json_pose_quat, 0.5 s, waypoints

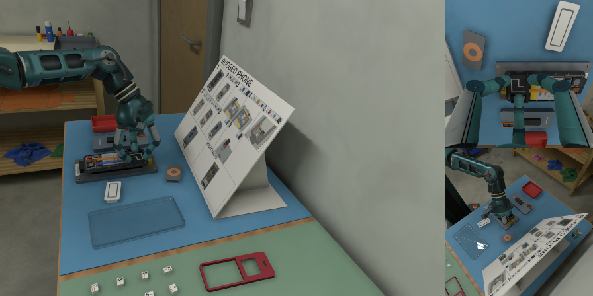R 515 -26 49, 0 0 -100, -65 76 0, 37, tips 0 -25 153, 24 14 153, -24 14 153. Base. Camera 178 -693 498, 61 62 -49, 75 -66 9
{"arm": {"position": [0.515, -0.026, 0.049], "rotation": [0.001, -0.347, 0.938, 0.002], "gripper": 0.037, "thumb": [0.000, -0.025, 0.153], "index": [0.024, 0.014, 0.153], "middle": [-0.024, 0.014, 0.153]}, "base": [0.000, 0.000, 0.000]}

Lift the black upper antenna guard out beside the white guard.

{"arm": {"position": [0.515, -0.026, 0.057], "rotation": [0.000, -0.346, 0.938, 0.002], "gripper": 0.022, "thumb": [0.000, -0.012, 0.148], "index": [0.008, 0.005, 0.146], "middle": [-0.007, 0.004, 0.146]}}
